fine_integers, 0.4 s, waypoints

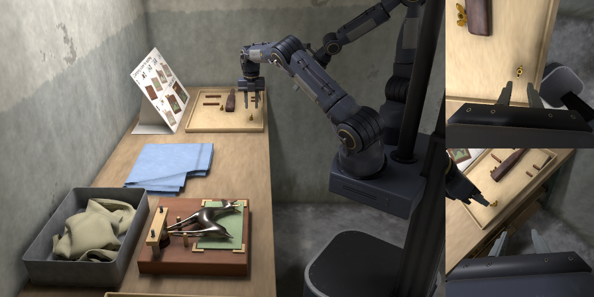R 453 -111 155, 52 10 -85, -5 -99 -15, 50. L 607 26 82, 0 1 -100, -80 -60 0, 31. Base. Camera -318 1255 731, 58 -65 -49, -76 -65 -5
45298,-11064,15517,-29002,1342,-8018,5007,60731,2568,8169,-28057,14012,97,3082,0,0,0

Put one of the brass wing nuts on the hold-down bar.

45127,-10852,15631,-29019,1329,-8047,5007,60576,2764,8286,-28074,14016,56,3082,815,-1125,-1
